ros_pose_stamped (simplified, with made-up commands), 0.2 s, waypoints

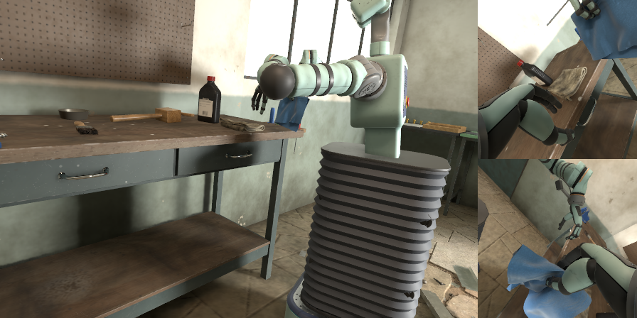R 378 -70 1046, 0 0 -100, 31 95 0, 1, tips 13 31 104, 16 45 105, 4 45 105. L 432 151 994, 13 -11 -99, -76 63 -16, 40, tips 13 -13 104, 18 -66 105, 4 -66 105. Base. Camera -105 1287 1085, 46 -86 -23, -87 -49 9
right_pose: {position: {x: 0.3779, y: -0.0703, z: 1.0457}, orientation: {x: 0.155, y: 0.988, z: 0.000, w: 0.000}}
right_gripper: {position: 0.0009}
right_thumb: {thumb_x: 0.0128, thumb_y: 0.0314, thumb_z: 0.1042}
right_index: {index_x: 0.0165, index_y: 0.0450, index_z: 0.1054}
right_middle: {middle_x: 0.0037, middle_y: 0.0448, middle_z: 0.1046}
left_pose: {position: {x: 0.4319, y: 0.1515, z: 0.9941}, orientation: {x: -0.425, y: 0.901, z: -0.075, w: 0.035}}
left_gripper: {position: 0.0405}
left_thumb: {thumb_x: 0.0128, thumb_y: -0.0127, thumb_z: 0.1044}
left_index: {index_x: 0.0175, index_y: -0.0656, index_z: 0.1051}
left_middle: {middle_x: 0.0036, middle_y: -0.0659, middle_z: 0.1051}
base: {forward: 0.0000, left: 0.0000, turn_left: 0.000}

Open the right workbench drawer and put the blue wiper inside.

right_pose: {position: {x: 0.3773, y: -0.0700, z: 1.0461}, orientation: {x: 0.155, y: 0.988, z: 0.000, w: 0.001}}
right_gripper: {position: 0.0000}
right_thumb: {thumb_x: 0.0146, thumb_y: 0.0497, thumb_z: 0.0968}
right_index: {index_x: 0.0164, index_y: 0.0324, index_z: 0.1001}
right_middle: {middle_x: 0.0039, middle_y: 0.0394, middle_z: 0.1020}
left_pose: {position: {x: 0.4312, y: 0.1516, z: 0.9946}, orientation: {x: -0.424, y: 0.902, z: -0.076, w: 0.034}}
left_gripper: {position: 0.0404}
left_thumb: {thumb_x: 0.0128, thumb_y: -0.0128, thumb_z: 0.1045}
left_index: {index_x: 0.0175, index_y: -0.0658, index_z: 0.1051}
left_middle: {middle_x: 0.0036, middle_y: -0.0658, middle_z: 0.1051}
base: {forward: 0.0003, left: -0.0009, turn_left: 0.001}
